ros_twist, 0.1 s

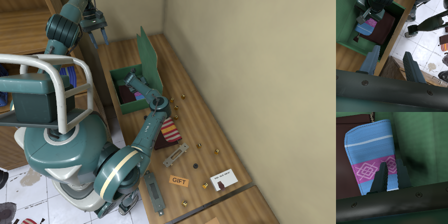R 552 117 45, 48 0 -88, 76 -49 42, 18. L 456 299 355, -14 -40 -90, -95 31 0, 46. Base. Camera -8 -375 965, 47 25 -85, 57 -81 8

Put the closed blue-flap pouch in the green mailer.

right_twist: {linear: {x: 0.000, y: 0.000, z: 0.000}, angular: {x: 0.00, y: 0.00, z: 0.00}}
right_gripper: {position: 0.030}
left_twist: {linear: {x: 0.000, y: 0.000, z: 0.000}, angular: {x: 0.00, y: 0.00, z: 0.00}}
left_gripper: {position: 0.046}
cmd_vel: {linear: {x: 0.000, y: 0.000}, angular: {z: 0.00}}
